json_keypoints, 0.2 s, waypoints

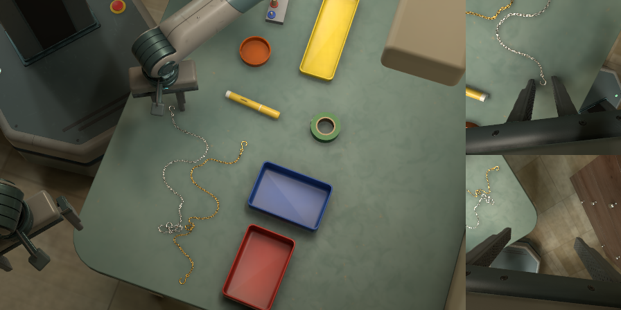R 687 -223 216, 0 0 -100, 0 -100 0, 128. L 502 119 12, 0 0 -100, -40 -91 0, 33. Camera 1112 -48 1537, -28 14 -95, 52 86 -3
{"right": {"points": [687.6, -223.2, 336.2, 687.4, -149.3, 216.1, 687.3, -297.3, 216.2]}, "left": {"points": [501.6, 118.6, 132.1, 490.9, 94.6, 12.0, 512.3, 143.1, 12.1]}}

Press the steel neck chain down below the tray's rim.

{"right": {"points": [687.7, -222.3, 336.2, 687.6, -148.4, 216.1, 687.5, -296.4, 216.2]}, "left": {"points": [501.7, 118.4, 134.1, 497.5, 109.7, 14.0, 505.7, 128.0, 14.1]}}
